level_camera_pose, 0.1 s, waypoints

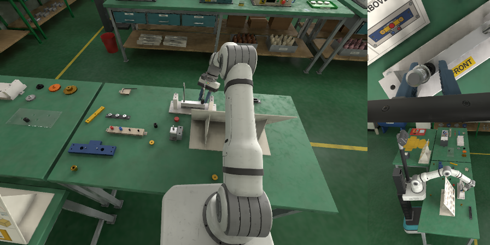R 112 676 666, -27 89 -37, -81 0 58, 29. Base. Head -2 53. Camera 764, 0 80 60, 100 0 0
R528669417473589463419500558029 B500500500 E500500

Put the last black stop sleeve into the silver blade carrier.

R530662420473589463419500558029 E505501
